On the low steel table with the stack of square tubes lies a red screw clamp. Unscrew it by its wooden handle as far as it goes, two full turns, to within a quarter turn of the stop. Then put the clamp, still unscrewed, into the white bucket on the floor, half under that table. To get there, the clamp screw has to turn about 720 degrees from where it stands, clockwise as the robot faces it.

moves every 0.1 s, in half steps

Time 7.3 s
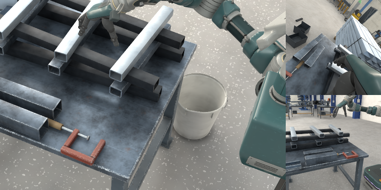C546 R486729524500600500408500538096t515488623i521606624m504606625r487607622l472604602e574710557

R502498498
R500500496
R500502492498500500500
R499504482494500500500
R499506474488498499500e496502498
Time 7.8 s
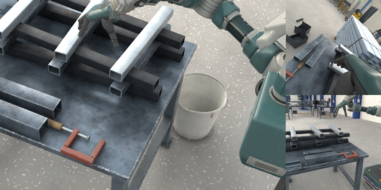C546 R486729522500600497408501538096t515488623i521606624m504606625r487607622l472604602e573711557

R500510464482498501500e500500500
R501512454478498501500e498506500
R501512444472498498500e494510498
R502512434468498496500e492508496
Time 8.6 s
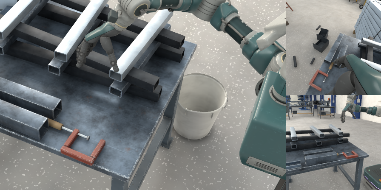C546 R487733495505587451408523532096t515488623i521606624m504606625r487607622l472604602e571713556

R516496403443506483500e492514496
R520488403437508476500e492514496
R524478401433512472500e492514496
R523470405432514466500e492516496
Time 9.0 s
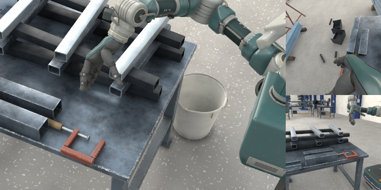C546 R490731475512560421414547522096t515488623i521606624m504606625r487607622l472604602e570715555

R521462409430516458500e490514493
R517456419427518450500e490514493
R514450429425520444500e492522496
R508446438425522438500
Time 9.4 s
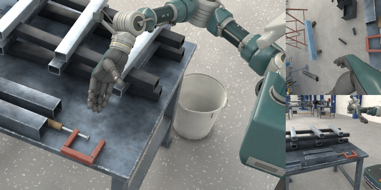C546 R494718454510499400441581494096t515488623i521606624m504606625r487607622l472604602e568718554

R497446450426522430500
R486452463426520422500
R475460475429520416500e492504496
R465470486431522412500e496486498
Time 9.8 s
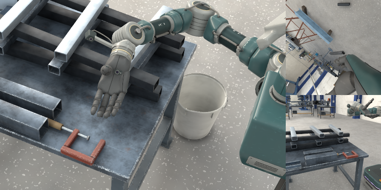C546 R490706447478449417488586451096t515488623i521606624m504606625r487607622l472604602e565724552

R454474499435522416500e492496494
R443474513440520426500e490508491
R431474522446520435500e487502489
R428482526449522437500e485498487
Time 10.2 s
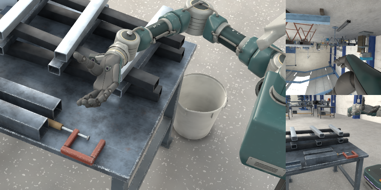C546 R476700451435443450518552417096t515488623i521606624m504606625r487607622l472604602e563723550

R430492528453522437500
R434502530455520439500
R441506525457518443500
R447508519461518446500
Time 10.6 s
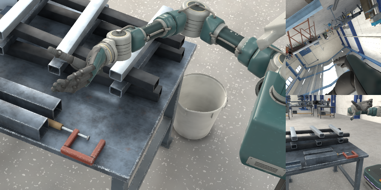C546 R460701459408468478519511403096t515488623i521606624m504606625r487607622l472604602e560723546

R455512513465516446500
R463520508467514446500e489482485
R470526502469512446500e487490483
R476532495469508442500e483490479
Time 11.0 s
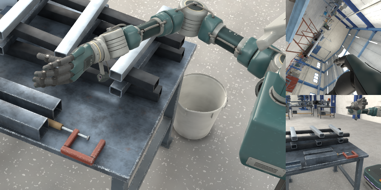C546 R451707462400503492507481402096t515488623i521606624m504606625r487607622l472604602e557719543

R487532489473506444500e485490481
R495540486475504442500e489488483
R500552494480508437500e489490483
R508562502490510435500e491500485
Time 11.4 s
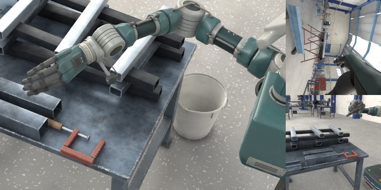C546 R449718461411544493489464408096t515488623i521606624m504606625r487607622l472604602e555717539

R516562509497510440500e489506485
R521560511501510444500e489508485
R529554510501508448500e493508490
R536546508501506450500e491506487
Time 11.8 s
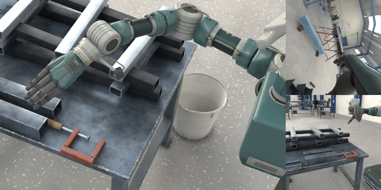C546 R453730463433575497471470409096t515488623i521606624m504606625r487607622l472604602e553718537

R540540506501504452500e491504487
R542534504503502456500e491504487
R542528502502500460500e491506487
R540522502502500464500e491506487
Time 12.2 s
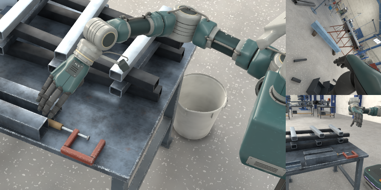C546 R463740465462593499460483410096t515488623i521606624m504606625r487607622l472604602e551719535

R540518502502498466500e496504492
R538512502502498470500e493504490
R534508500501498474500
R528506500501498478500
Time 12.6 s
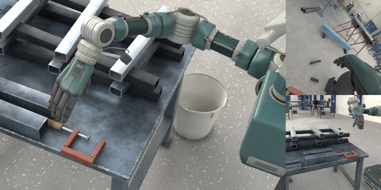C546 R473743466488599499459494409096t515488623i521606624m504606625r487607622l472604602e550720533

R524506499501498482500
R520502501501498486500
R516502499503500490500
R510500499502500494500
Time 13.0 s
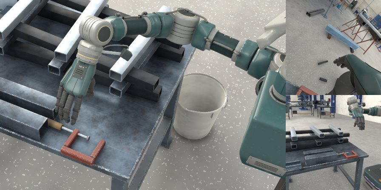C546 R478745466499600500459499409096t515488623i521606624m504606625r487607622l472604602e550720533

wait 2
R502500498
hold
R500504498t500503501i500497501m500497500r500497500l500498501
R496520502498502498500t500508501i500492501m500491500r500491500l500494503
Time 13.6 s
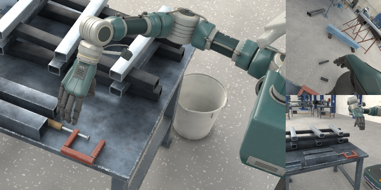C546 R478745466500600500459500409096t515488623i521605624m504606625r487606622l472604603e550720533

R490540503t500512501i500489501m500488500r500488500l500492504
R484564507500500496500t500512500i500488500m500488500r500488500
R477580509500498492500t500511500i500489500m500488500r500488500l501496502
R479588509497500486500t500512500i500489500m500488500r500488500l501493503
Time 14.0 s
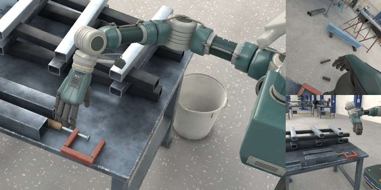C546 R475758468504600499459501409073t515503624i521590625m504591625r488591622l472596606e549727531

R481590509495502482500t500514500i500488500m500488500r500488500l501488503
R483590511493502480500t500513500i500489500m500488500r500488500l500491502
R485590509493502482500t500504500i500498500m500499500r500495500l500490500
R487588509495502488500t501518497i500491499m500495499r500495500l500491500
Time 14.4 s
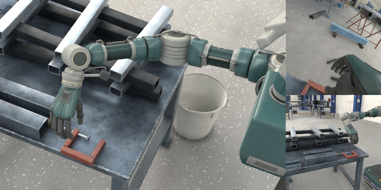C546 R472775470517598495458502409047t515516624i521578626m504578625r488578622l473585609e546736523

R489584509496500492500t500501500i500496500m500496500l500497500
R494568508498500496500t500501500i500498500m500499500l500496500
R496548504t501513497i500491498m500494499
R498522502t500498500i501500500m500499500
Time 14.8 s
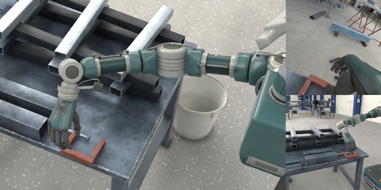C546 R470793473523597492458502409036t515523624i521573625m504576625r488575622l473577609e545743517

Ri500501500
Ri500505501
R502498498
hold
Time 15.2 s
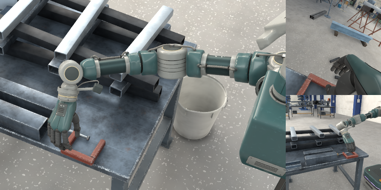C546 R469793473522597492458502409039t515520624i521574625m504574625r488575622l473576609e545743517

hold
R504498498
R504498496
hold
hold
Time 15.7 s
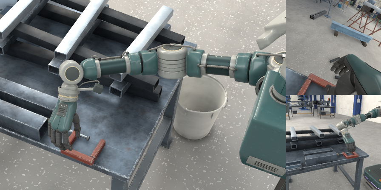C546 R470793472522597492458502409039t515520624i521574625m504574625r488575622l473576609e545743517

R500502500
R496526504
R492552506502498502500e492510471
R492566504e490510463
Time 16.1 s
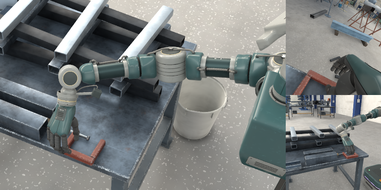C546 R468801474522597493459502409039t515520624i521574625m504574625r488575622l473576609e545745514

R494562504502498504500e488510461
R498550502
R500538500
R502520498
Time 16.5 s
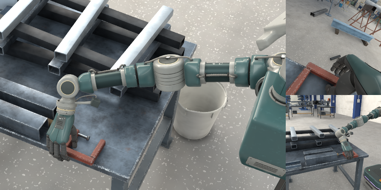C546 R467811474521598493459502409039t515520624i521574625m504574625r488575622l473576609e543747507

hold
hold
Rt500503500i500498500m500497500r500497500l500497500
Rt500505500i500495500m500495500r500495500l500495500
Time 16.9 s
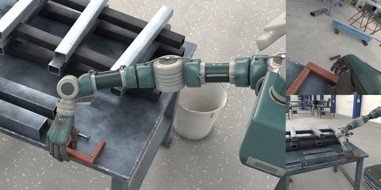C546 R467811474520598493459502409037t515521624i521573625m504573625r488573622l473575609e543747507

Rr500495500l500495500
Rt500504500i500495500m500495500r500495500l500495500
Rt500503500i500495500m500495500r500495500l500495500
Rt500503500i500495500m500495500r500495500l500495500
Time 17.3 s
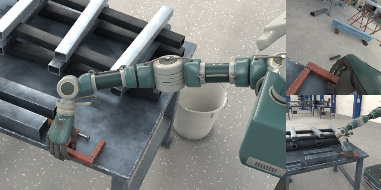C546 R467811474520598493459502409026t515526624i521566625m504566625r488567622l473568609e543747507

Rt500503500i500495500m500495500r500495500l500495500
Rt500503500i500495500m500495500r500495500l500495500
Rt500503500i500495500m500495500r500495500l500495500
Rt500503500i500497500m500499500r500495500l500495500
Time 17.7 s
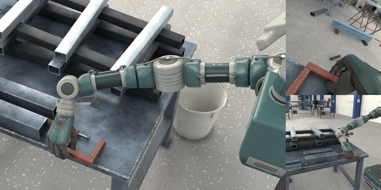C546 R467811474520598493459502409018t515528624i521562626m504562626r488561622l472562609e543747507

Rt500504501i500501500m500501500r500499500l500495500
Rt500508498i500495498m500497499r500498499l500496500
Rt502525491i499486495m500492497r500496498
Rt504538481i499477491m500488495r501493497
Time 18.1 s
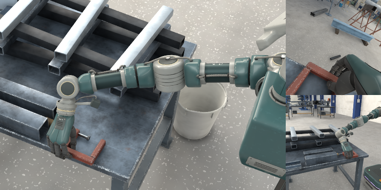C546 R467811474520598493459502409015t515531624i521560625m504561625r487561622l472558609e543747507

Rt505541478i499476490m501488495
Rt505542477i497475489m501486494l500499500
Rl500498500
Rt506541478i502474488
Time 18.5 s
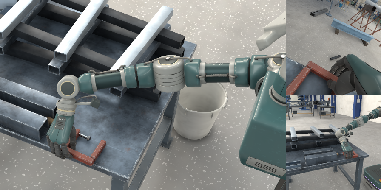C546 R467811474520598493459502409013t517532624i523560626m504560625r488560621l472556609e543747507

R504498498t504540478i497475488
Rt504539479i497476489m500487494r500495498
Rt503537481i498477490m500488495
Rt503536482
Ri496478490r500496499
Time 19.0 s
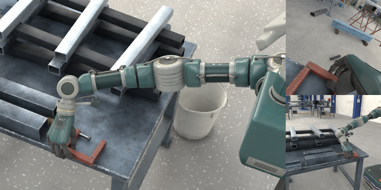C546 R467811474520598493459502409014t517531624i527559625m503560625r488560621l472556609e543747507

Rt502536483i493480491m501490495
hold
Rt502535484
Rm501490496
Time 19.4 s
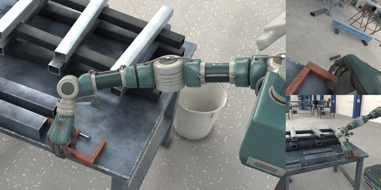C546 R467811474520598493459502409014t517531624i526559625m503560625r487560621l472556609e543747507

R512496495
R527496488
R543492480
R558484473
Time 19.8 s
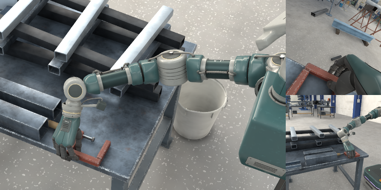C546 R473811472520598494460502409014t515531624i525559625m503560626r487561622l472556609e547750517

R553472477504502504500
R535458488509504511500t504534484m501489495r501494498
R518452499515506519500e513464551
R514456505521508523500
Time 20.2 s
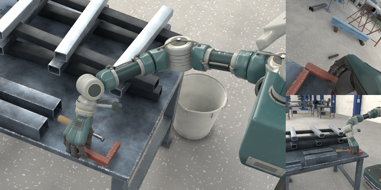C546 R479803471509600501456505410014t516529624i525558625m504559625r488559621l472556609e553747531

R516464507523508525500
R516466509523506525500t504537483i494481491m501491496r500497499
R513468511525506525500
R513470513525508525500
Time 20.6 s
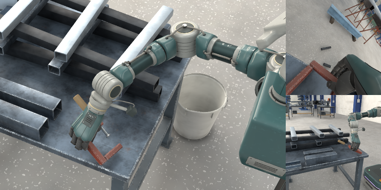C546 R481798473493598516450510414014t515530624i517559625m504558624r488557621l472556609e557739540

R515472513525508525500t505538482i503481493r500497499
R517472515525508525500t502539480i504479492e511466521
R517474517524508527500t500539480e511472519
R515476519524508527500t498537481i502475490e511486515
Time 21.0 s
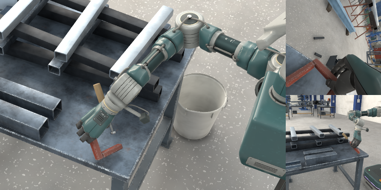C546 R484792479472589536441514420013t520532624i518562626m504558624r488554620l472556609e560733545

R515480519525506525500t497535483r500499500e509496511
R515482519525506525500i503475490e506496506
R517486519525508525500t496534484i504476490e507498510
R515486521524508527500t495533484m501493497e506504506
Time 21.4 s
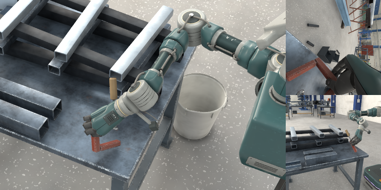C546 R487788484458575552434514426012t522532624i519563626m504557624r488553620l472556609e562733547

R515488523525508525500e506506506
R515490523525508525500t492532485m500494498e502508500
R515494521525508525500i495478491r501497499e502514500
R515496519524508527500e502518500
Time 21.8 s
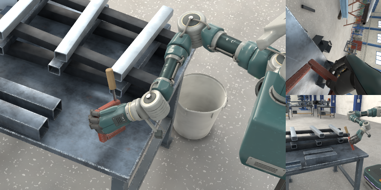C546 R489786490448555566427512432014t519531624i525561626m504559625r488556621l472556609e563735548

R515496521524508527500e498516494
R515498521524508527500t493532485r500497499e498518494
R515502519525508525500e498522494
R515504519525508525500e498524492
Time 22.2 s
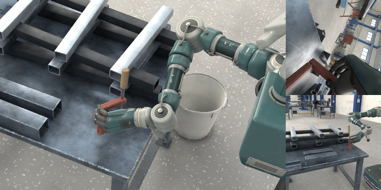C546 R492786495444534575422508438013t519531624i524561626m504558625r488555621l472556609e563740547

R513506521524508527500e497522490
R513506521524508527500e497524488
R509512513519506519500t492532485r501496499e495522486
R500518500510502509500e493518484
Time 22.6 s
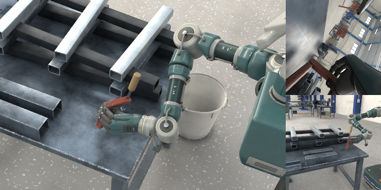C546 R494788499444510582418502443013t519531624i524562626m504558625r488555621l472556609e562745545

R492524492e493514486
R491526489
R492524492t491532485i496477490r500495498
R494522494
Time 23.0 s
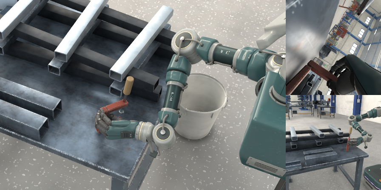C546 R492793498443510582418502443014t516531624i523560626m504559626r488557622l472556609e561748542

R496516496i497479491r501492496
R500508496t496532486i500480492m501491496r502490495
hold
Rt498533485
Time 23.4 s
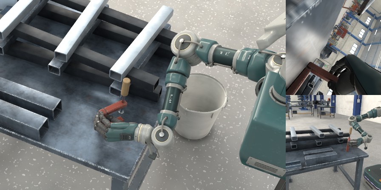C546 R492795497444510582418503443014t513530624i522559626m505560626r488559622l472556609e561750541

hold
R498498500498500498500
R496498504492500494500
R494498506488500491500t499534485m500492497r501490495
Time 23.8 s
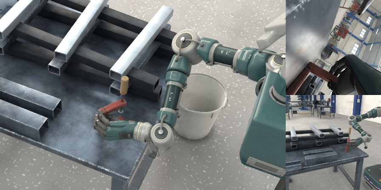C546 R491795498444513582418503443014t513530624i522559626m505559626r488558622l472556609e562749542

R494498508488500491500
R496498506492500494500
R498500500496500496500
Rt500534486r501491496
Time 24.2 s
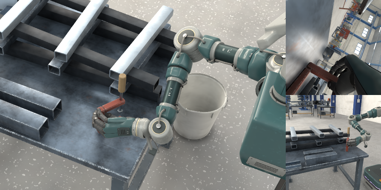C546 R490795499445521581418503443014t513530624i522559626m504559626r488558621l472556609e563748544

hold
hold
R502502500500500502500t500518494i498490496m500496498r501496498
Rt500501500i500501500m500501500r500500501
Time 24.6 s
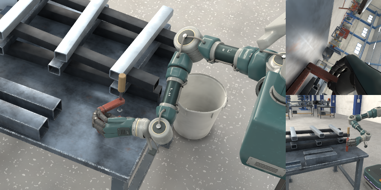C546 R490795499445521581418502443015t513529624i522559625m504559626r488559621l472556609e563748544

Rt500499500r500501500l500501500
R500500498t500499500i501502500m500502500r500501500l500502500
Rt500499499i500502500m500502500r500502499l500503500
Rt500498499i500503500m500503500r500503500l500504500
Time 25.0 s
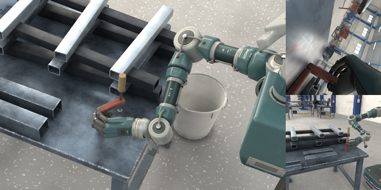C546 R490795500445521581418502443020t513527624i522562626m504562626r488561621l472558609e563748544

Rt501494500i500508500m500509500r500509500l500512500
Rt502489500i499513500m500513500r500511500l500517500
Rt502493501r500511500l500515500
Rr500508500l500510500
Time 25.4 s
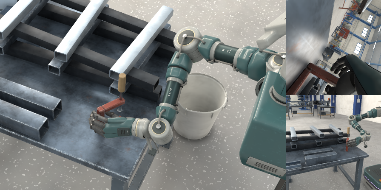C546 R490795499445521581418502443040t514518624i522573626m504573626r488571621l472573609e563748544

hold
hold
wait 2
R506498492498500500500
R515496481496502498500e494500494
